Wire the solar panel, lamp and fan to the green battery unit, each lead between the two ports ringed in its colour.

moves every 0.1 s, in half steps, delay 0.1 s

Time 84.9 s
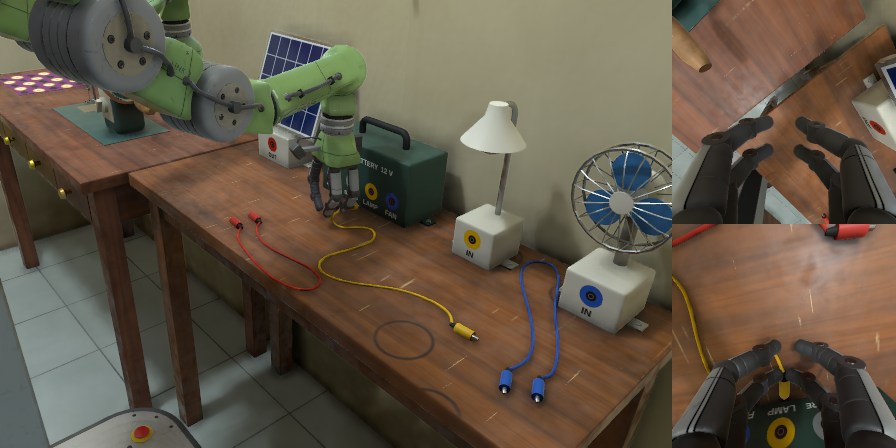C528 R502618496498600499448500585014t519490647i518520647m482509646r482491646e459551433 L419594571503600505600497504024t518520647i518480647m482480647r482520646e384541498

R499466461501474498500
R507488473500476500500
R515508493500484500500
R512512502500492500500
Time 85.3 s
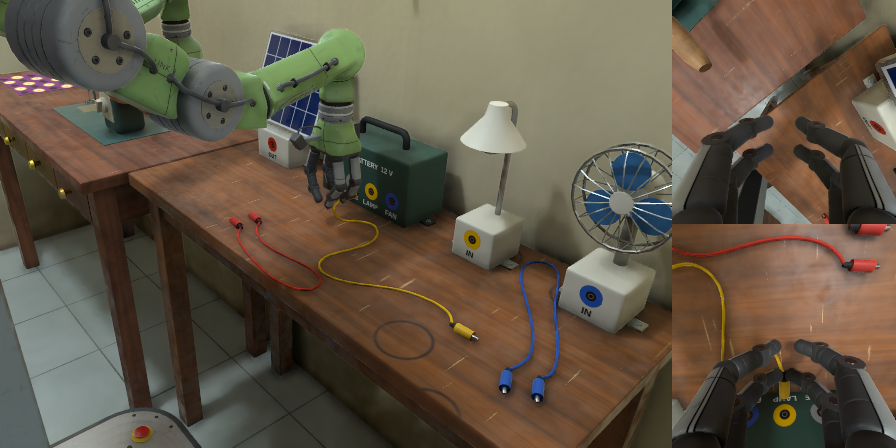C528 R503614491499600499435500576014t519490647i518520647m482509646r482491646e458550430 L419594570503600505600497504024t518520647i518480647m482480647r482520646e384541498

hold
hold
hold
hold
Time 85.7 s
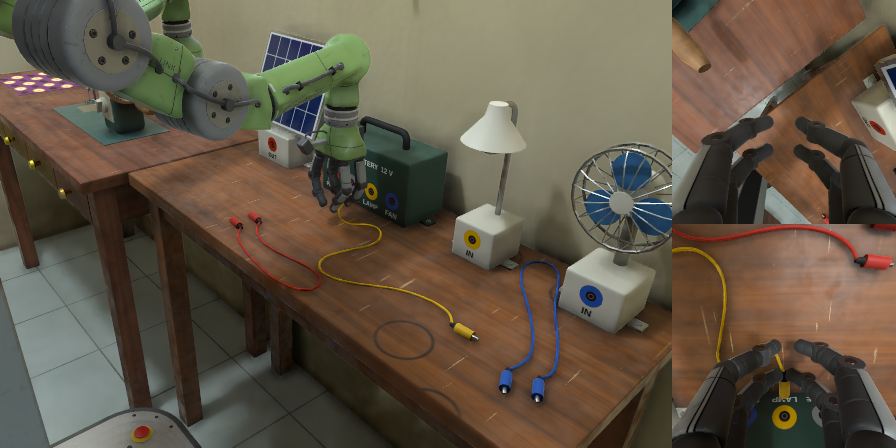C528 R504615491499600499433500574014t519490647i518520647m482509646r482491646e458550430 L419594571503600505600497504024t518520647i518480647m482480647r482520646e384541498

hold
R508500507506500494500m500492496r500509496
R516500514513500488500m500489494r500512494
R516498514510500491500m500486494r500514494
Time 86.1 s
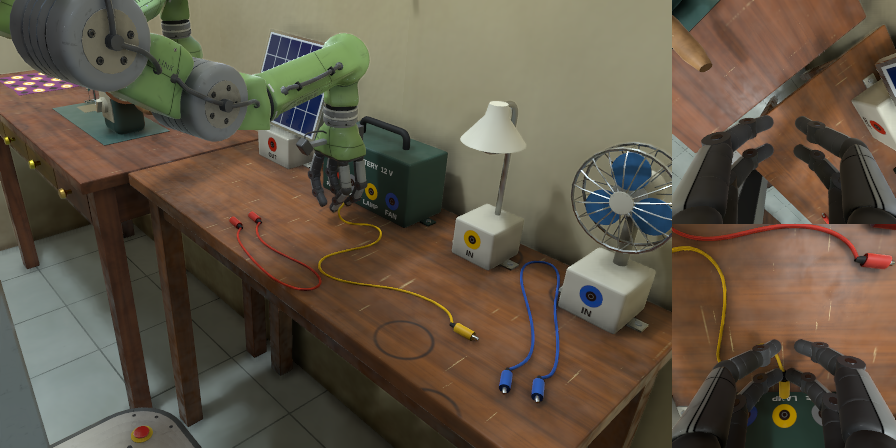C528 R505615493502600502433500574014t519490647i518520647m482509646r482491646e458551429 L419594571503600505600497504024t518520647i518480647m482480647r482520646e384541498

R513498511m500486494
R510498508r500514494
R509500505
R509500505
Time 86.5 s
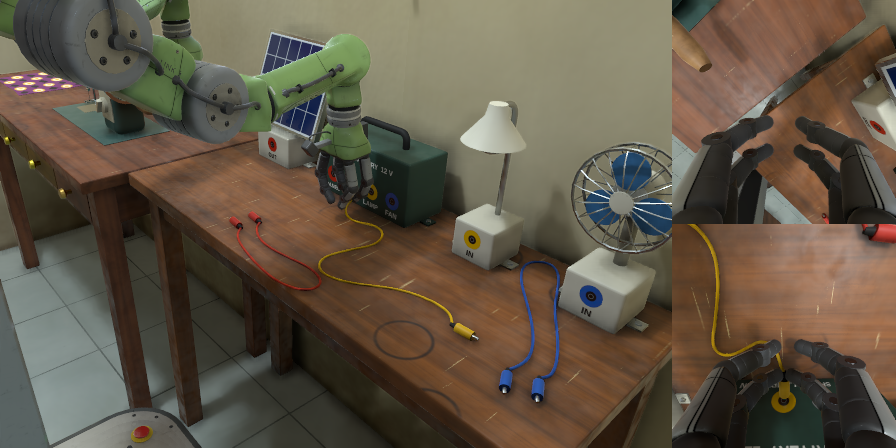C528 R508615495505600505433500574014t519490647i518520647m482509646r482491646e459551431 L419594571503600505600497504024t518520647i518480647m482480647r482520646e384541498

R507498505
hold
hold
hold
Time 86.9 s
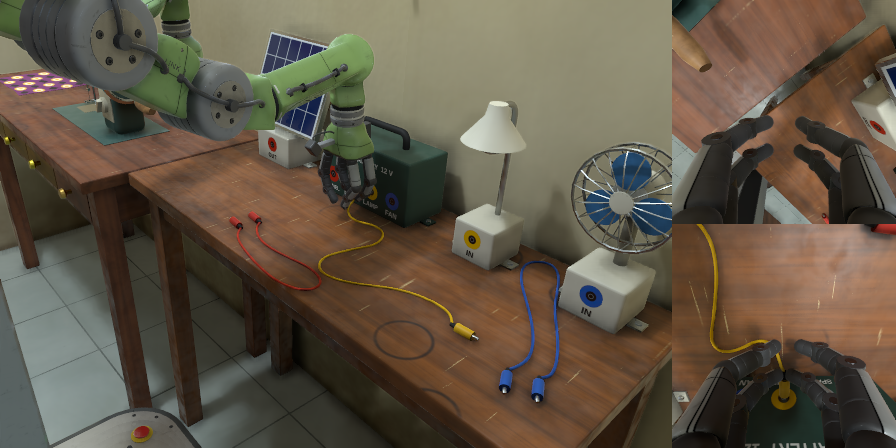C528 R509615496505600505433500574014t519490647i518520647m482509646r482491646e460551432 L419594570503600505600497504024t518520647i518480647m482480647r482520646e384541498

R504496501
R506496502
R509496505
R512496508
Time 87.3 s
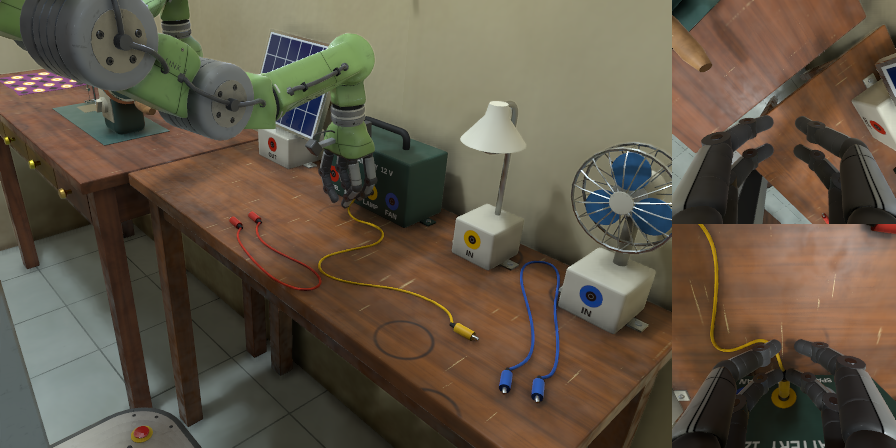C528 R510615496505600505433500574014t519490647i518520647m482509646r482491646e460550432 L419594570503600505600497504024t518520647i518480647m482480647r482520646e384541498

hold
Rm500494497r500506497
Rm500490496r500510495
R504496501m500487494r500513494
